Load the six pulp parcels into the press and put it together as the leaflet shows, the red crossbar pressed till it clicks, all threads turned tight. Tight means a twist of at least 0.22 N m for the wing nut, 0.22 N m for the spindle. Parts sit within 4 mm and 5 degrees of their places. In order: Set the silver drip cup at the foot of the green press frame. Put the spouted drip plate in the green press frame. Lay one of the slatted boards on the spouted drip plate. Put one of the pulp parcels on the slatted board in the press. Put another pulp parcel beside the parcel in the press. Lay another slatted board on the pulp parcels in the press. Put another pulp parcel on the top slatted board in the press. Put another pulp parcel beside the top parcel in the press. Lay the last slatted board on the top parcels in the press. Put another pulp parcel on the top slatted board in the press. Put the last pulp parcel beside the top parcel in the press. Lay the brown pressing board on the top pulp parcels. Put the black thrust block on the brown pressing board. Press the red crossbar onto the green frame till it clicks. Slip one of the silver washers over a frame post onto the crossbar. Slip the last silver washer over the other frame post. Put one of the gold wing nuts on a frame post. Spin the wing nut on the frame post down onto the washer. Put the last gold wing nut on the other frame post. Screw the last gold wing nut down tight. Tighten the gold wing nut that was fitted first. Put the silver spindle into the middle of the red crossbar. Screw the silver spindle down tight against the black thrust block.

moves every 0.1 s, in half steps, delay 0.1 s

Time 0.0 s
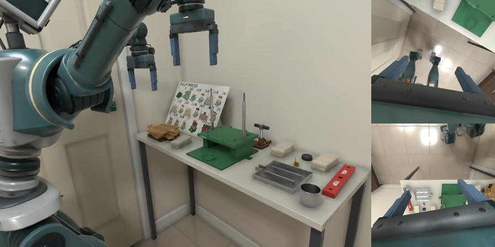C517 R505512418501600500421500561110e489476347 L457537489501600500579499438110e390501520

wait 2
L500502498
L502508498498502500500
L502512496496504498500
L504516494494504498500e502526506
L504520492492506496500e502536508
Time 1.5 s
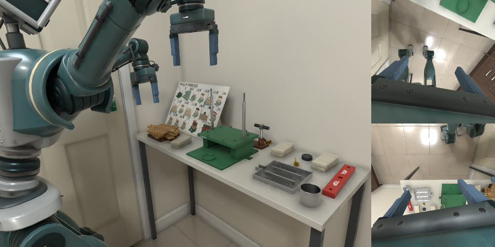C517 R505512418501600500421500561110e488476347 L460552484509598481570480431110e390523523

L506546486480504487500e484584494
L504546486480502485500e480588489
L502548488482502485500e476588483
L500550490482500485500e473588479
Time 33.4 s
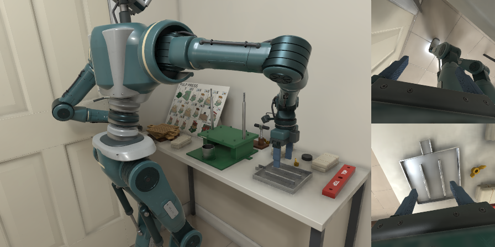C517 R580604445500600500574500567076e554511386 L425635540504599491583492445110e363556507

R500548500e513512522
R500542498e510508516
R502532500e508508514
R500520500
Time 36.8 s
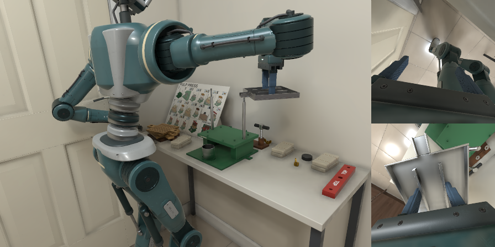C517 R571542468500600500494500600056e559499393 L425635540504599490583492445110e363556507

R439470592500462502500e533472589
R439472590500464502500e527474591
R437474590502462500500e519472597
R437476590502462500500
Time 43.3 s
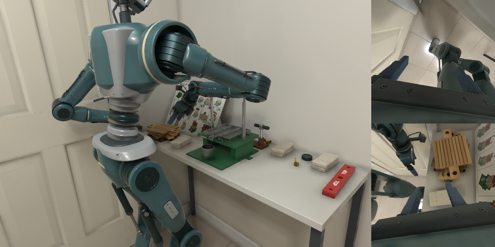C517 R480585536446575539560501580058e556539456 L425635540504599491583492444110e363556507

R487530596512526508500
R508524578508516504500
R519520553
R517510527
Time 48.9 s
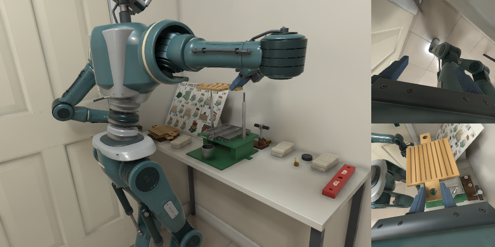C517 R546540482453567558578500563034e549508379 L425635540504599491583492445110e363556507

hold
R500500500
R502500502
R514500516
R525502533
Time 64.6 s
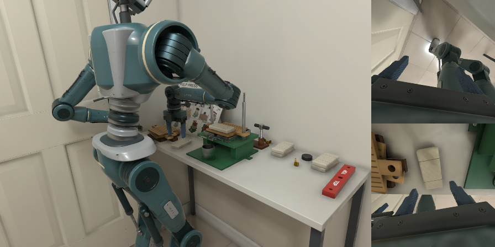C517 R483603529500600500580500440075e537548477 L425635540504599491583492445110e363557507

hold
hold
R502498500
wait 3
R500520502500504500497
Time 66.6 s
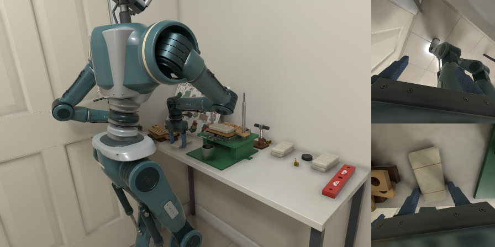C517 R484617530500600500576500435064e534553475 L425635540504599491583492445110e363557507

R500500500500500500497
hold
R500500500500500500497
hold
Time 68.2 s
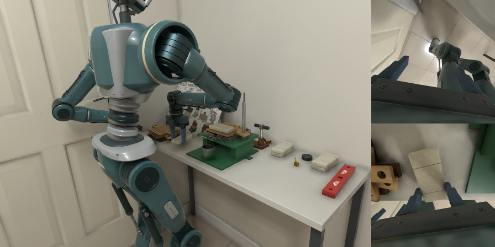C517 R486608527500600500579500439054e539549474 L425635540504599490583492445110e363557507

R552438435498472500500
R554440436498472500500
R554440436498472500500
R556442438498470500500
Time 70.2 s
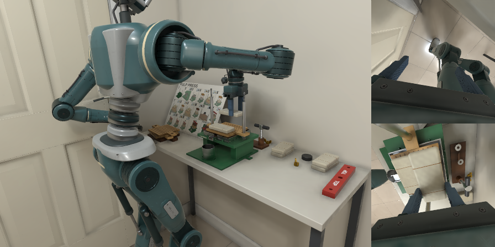C517 R552574510500600500578500563054e568517437 L425635540504599491583492445110e363556507

hold
R500524500500500498500
R500548500500498498500
R500552500
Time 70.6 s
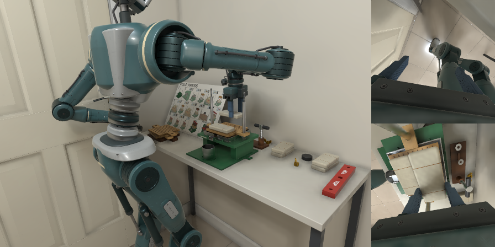C517 R552578510501600500578499563054e568517437 L425635540504599491583492445110e363556507

R500542500
R500536500
R500532500500500498504
R500520500
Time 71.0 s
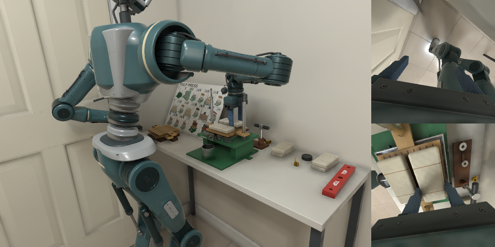C517 R552587510501600500577499563054e567522437 L425635540504599491583492445110e363556507

hold
hold
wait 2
R498474500
R490448500502500504497
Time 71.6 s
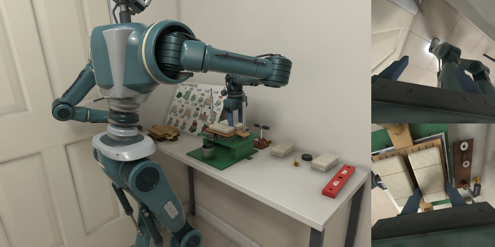C517 R552588510501600500577499563058e567523437 L425635540504599491583492445110e363556507

R458442497512500510500
R424452494520500517500
R402468495523500521497e501502466
R392482505525500523500e497514480
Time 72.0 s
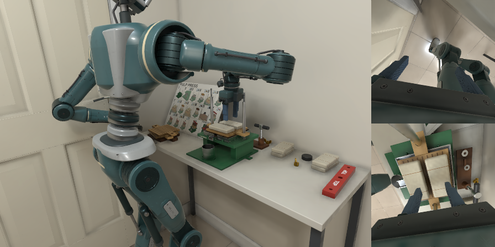C517 R541577509493599510577499563052e568520432 L425635540504599491583492445110e363556507

R387494517527500525500e494524490
R389502529527500525500
R395510541525500523500
R399516551523500521500
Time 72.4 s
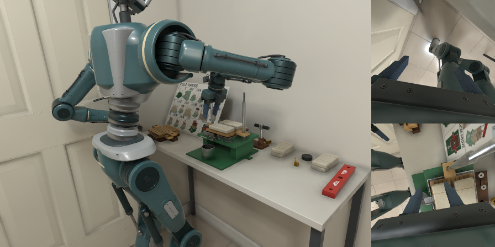C517 R517576513477593529577500563052e566527433 L425635540504599491583492444110e363556507

R408524559521500519500
R418530568520500517500
R426534574518498515500
R430538576518498513500
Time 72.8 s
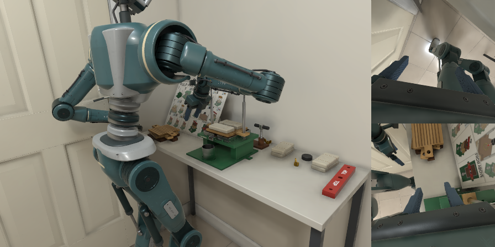C517 R500580525466584541577500563052e562537441 L425635540504599491583492444110e363556507

R434540578516500512500
R436542578516500512500e454546555
R438540576516500512500e450540553
R442538572514500510500
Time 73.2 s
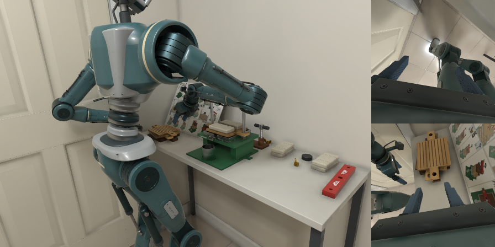C517 R485588542458575550577501564052e552548453 L425635540504599491583492444110e363556507

R454530559512500508500
R467524545510500506500
R483514524
R496504508
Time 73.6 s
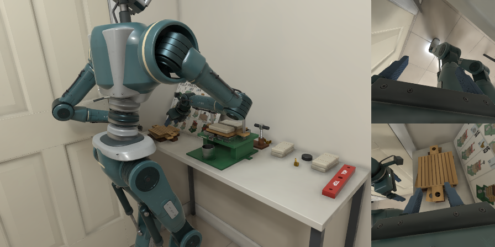C517 R475595555452567556577501564052e543554462 L425635540504599491583492444110e363556507

hold
hold
R502522502500508500494
R504542506500514500500
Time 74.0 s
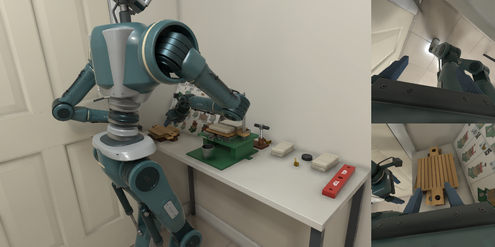C517 R474597556454567558578500562048e541556462 L425635540504599490583492445110e363556507

R502548506500514500500
R502540504500510500500
R500536502
R500532500
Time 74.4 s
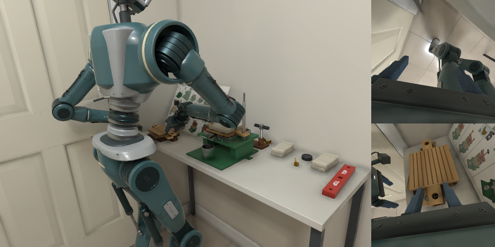C517 R475605557458567561583500556046e537560460 L425635540504599491583492445110e363556507

R500520500
hold
hold
R500500500500500500460
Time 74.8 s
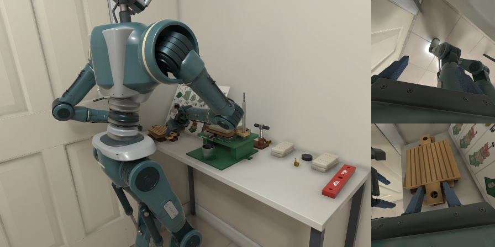C517 R475609557458567561583500556046e536562460 L425635540504599491583492445110e363556507

R500500500500500500460
R500500500500500498460
R500500500500500498466
hold
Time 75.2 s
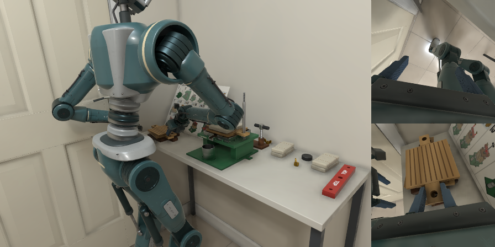C517 R474609557458567561582500557034e536562460 L425635540504599491583492445110e363556507

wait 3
R506476496
R512450490e526482495
R525428477e542472483
R537422463e553466469
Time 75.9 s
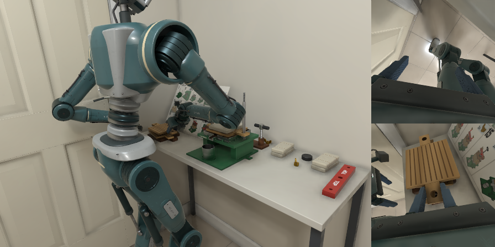C517 R476604556459568561583500556034e538560459 L425635540504599490583492445110e363556507

R543418455500498502500
R545416453
R545416453
R545418455502498502500
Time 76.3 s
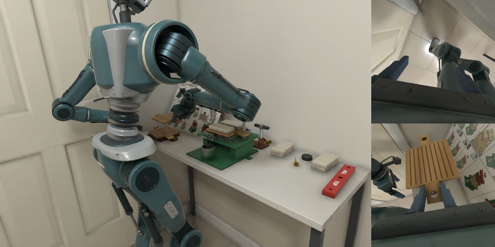C517 R484586546458568561582500557034e550552451 L425635540504599490583492445110e363556507

R545418453
R547416453500498502500
R547416453500498500500
R547416455500498500500
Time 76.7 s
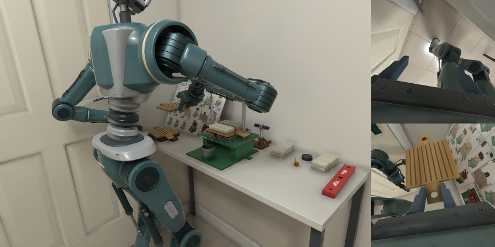C517 R494569536457567560581500558034e559542441 L425635540504599490583492445110e363556507

R547416453e530438447
R547416453500498502500e526436441
R551422449
R556430446502498500500
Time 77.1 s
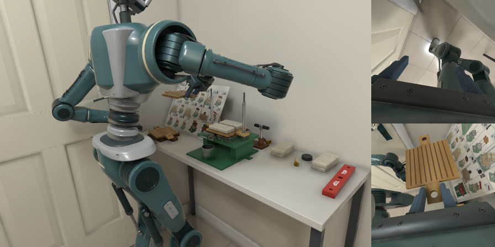C517 R504551526456568559580500559034e565529430 L425635540504599490583492445110e363556507

R562442440502496500500
R568454434
R574472430500498502500
R574486426
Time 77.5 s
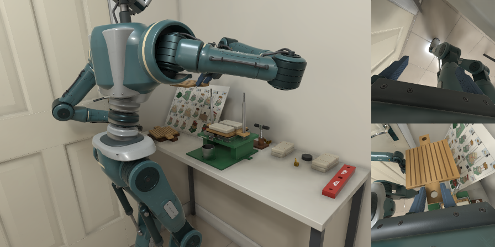C517 R519537511455567559579500561034e564518406 L425635540504599490583492445110e363556507

R576500426
R576510428500498500500
R574514428
R570512432
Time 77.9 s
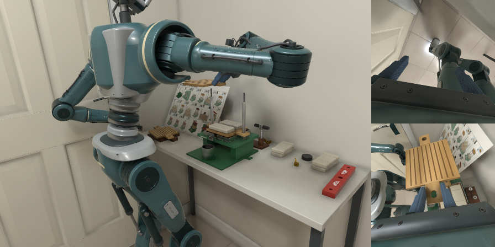C517 R533538497454567558578500562034e557514391 L425635540504599490583492445110e363556507

R556512444500498502500
R539508461
R523504479500500500500
hold
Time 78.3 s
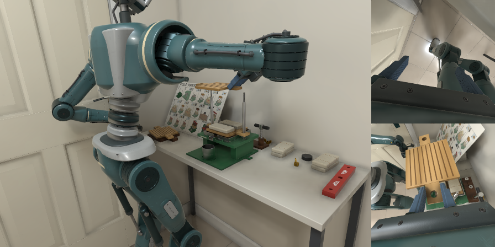C517 R545540484453567557577500563034e550509381 L425635540504599490583492445110e363556507

hold
hold
hold
R514500516
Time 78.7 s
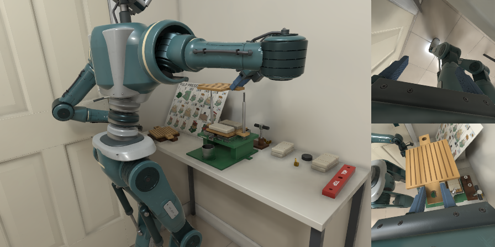C517 R546540483453567557578500563034e550509381 L425635540504599490583492445110e363556507

R527502533502500500500
R535502541
R533502539502502502500
R525506531
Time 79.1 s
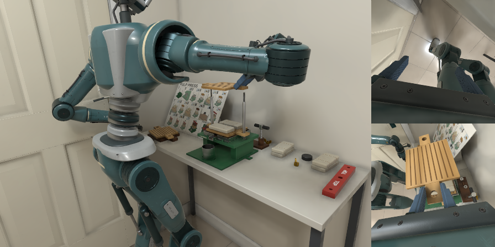C517 R551540490453567558577500563034e554513386 L425635540504599490583492445110e363556507

R517516521
R508524510
R502530502
R500532498e498500498
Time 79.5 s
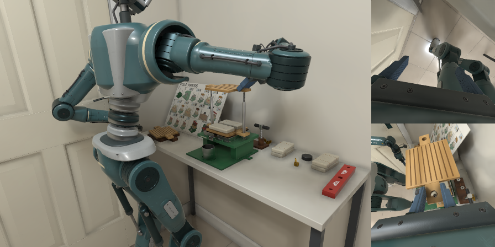C517 R555544494453566558578500563034e557516391 L425635540504599490583492445110e363556507

R500530498e498498496
R500518500
hold
hold
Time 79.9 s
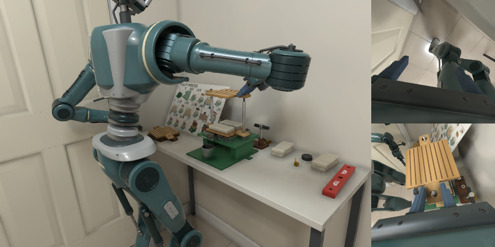C517 R555549494453566558578500562034e557517391 L425635540504599490583492445110e363557507

hold
R500516500
R500530500
R500536502
R500538502
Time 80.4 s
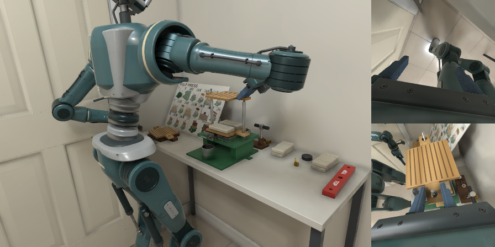C517 R555553494453566558578500563034e556518391 L425635540504599490583492445110e363557507

R498550500
R498562500
R498572500
R500576500
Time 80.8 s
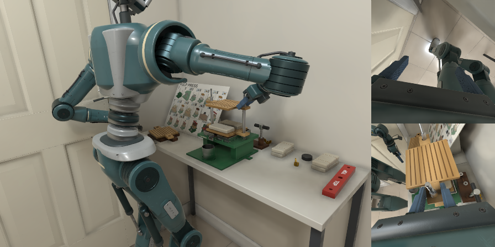C517 R555563494453566558578500562034e556521391 L425635540504599491583492445110e363557507

R498570500
R498560500
R500544498
R500532498
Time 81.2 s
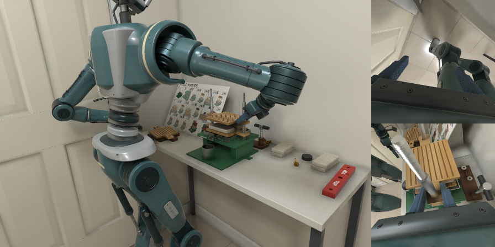C517 R555578494453566558578500562034e556526393 L425635540504599491583492444110e363557507

R500516498
hold
hold
hold
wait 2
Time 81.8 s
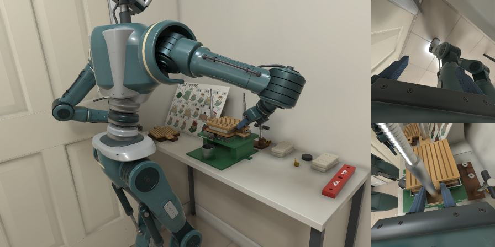C517 R555583494454566558578500562034e555528394 L425635540504599490583492445110e363557507

R498498500
hold
hold
R498500498500500500513
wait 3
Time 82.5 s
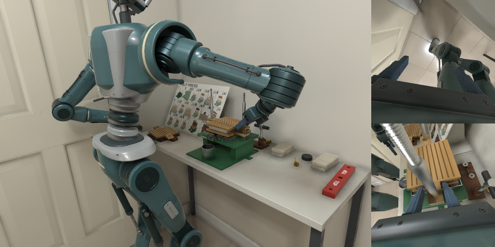C517 R554583494454567558578500562047e555527394 L425635540504599491583492445110e363557507

R508488492
R521470477
R533456463496494498528
R545452457492482494500
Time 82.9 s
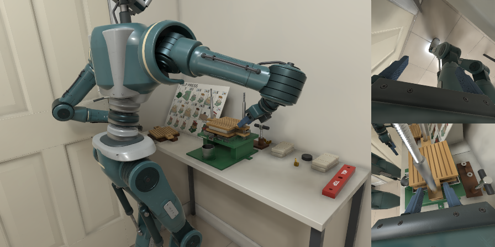C517 R557579490453567558578500563048e555526392 L425635540504599490583492445110e363557507

R547468463488466490500
R541494479484454484500
R536514491485446480500
R536522497485444476500
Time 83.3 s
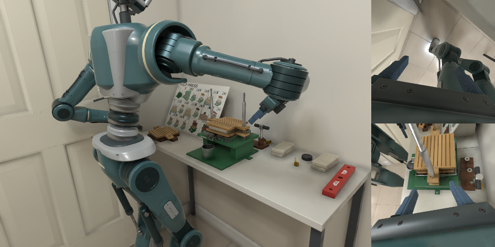C517 R566574484448576538559500581075e558524396 L425635540504599491583492445110e363557507

R540524499487444474500e528502575
R542526503491444474500
R546528507493444472500
R548532511495444472500
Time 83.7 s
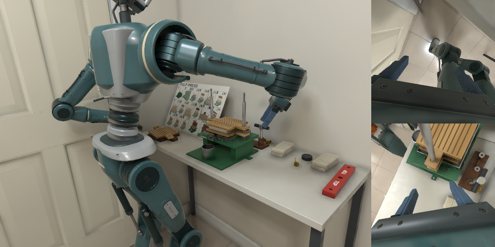C517 R575579484453588510520500598075e564525412 L425635540504599491583492444110e363556507

R550534515499444472500
R551538519503444472500
R551540525507444472500
R551542527509444472500
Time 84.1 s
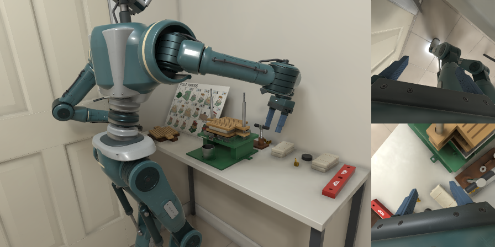C517 R586587488472596494479500598075e566526424 L425635540504599491583492444110e363556507

R553542530511446474500
R553540532513446476500
R545534527515452478500
R533528523512462484500
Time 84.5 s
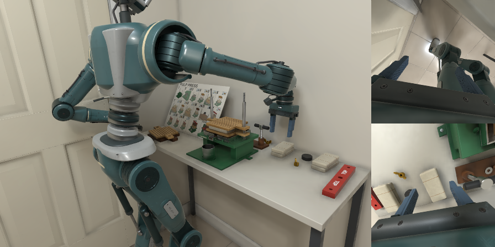C517 R597596494493600495442500581075e566528432 L425635540504599491583492445110e363556507

R522518513508476490500
R510508506504488494500
hold
hold
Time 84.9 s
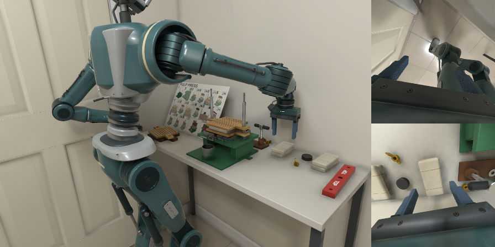C517 R601599497500600500430501571075e565529433 L425635540504599490583492445110e363556507

hold
R510514508500504502497
R518532513500506502500
R514542512500504500500
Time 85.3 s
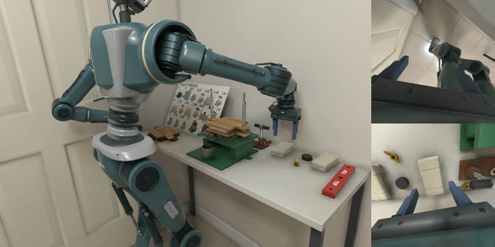C517 R603601498500600500431500573072e565530434 L425635540504599491583492445110e363556507

R506544504
R502542500
R502534500
R500520502
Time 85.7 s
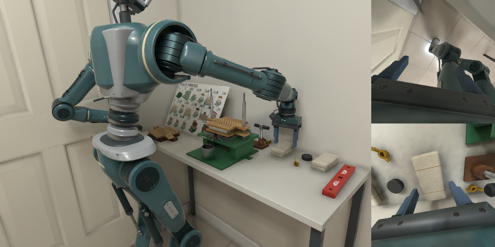C517 R604611499500600500432500573072e563534440 L425635540504599491583492444110e363556507

hold
hold
R500498498500502500497
hold
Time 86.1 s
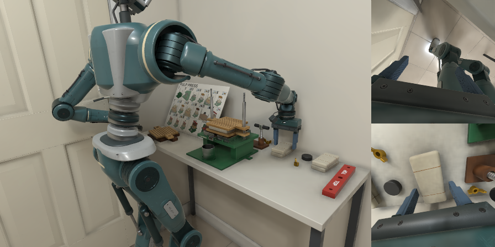C517 R604612499500600500432500574069e563534440 L425635540504599491583492445110e363556507

R500500500500500500497
hold
R500500500500500500497
hold
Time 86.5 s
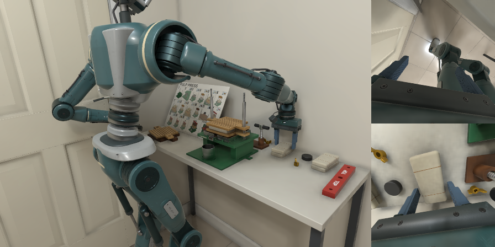C517 R604612499500600500433500574063e563534440 L425635540504599491583492445110e363556507

R500500500500500500497
hold
R500500500500500500497
hold
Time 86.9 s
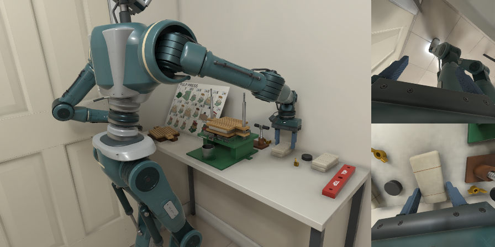C517 R604612499500600500433500574057e563534440 L425635540504599491583492445110e363556507

R500500500500500500497
hold
R500500500500500500497
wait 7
R498476500500502500500
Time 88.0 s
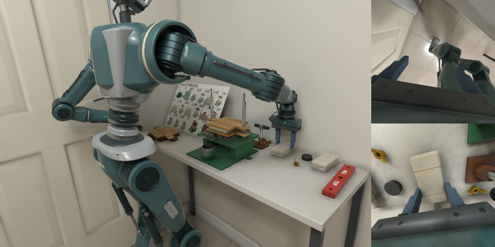C517 R604612499500600500433500574054e563534440 L425635540504599491583492445110e363556507

R494450498500508500500
R478430489502526500500
R459422481502546500500
R445420480500560500500
